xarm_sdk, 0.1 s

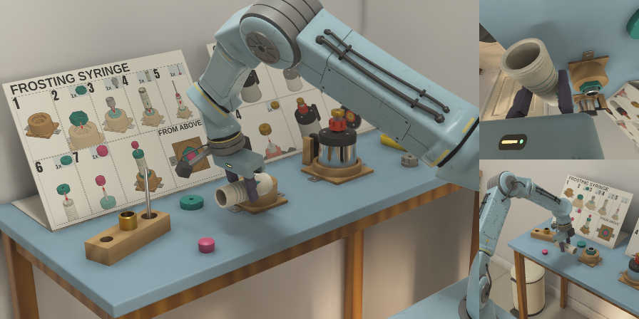R 641 37 76, 0 -23 -97, 100 1 0, 39. Base. Camera -460 888 644, 74 -58 -34, -62 -78 -3
arm.set_servo_cartesian([640.9, 36.7, 76.1, 180.0, 13.6, 90.7])
arm.set_gripper_position(456)
base.move(0.0, 0.0, 0.0)

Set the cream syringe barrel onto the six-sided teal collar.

arm.set_servo_cartesian([646.6, 33.7, 85.2, 180.4, 12.4, 114.2])
arm.set_gripper_position(342)
base.move(-0.1, 0.0, 0.0)
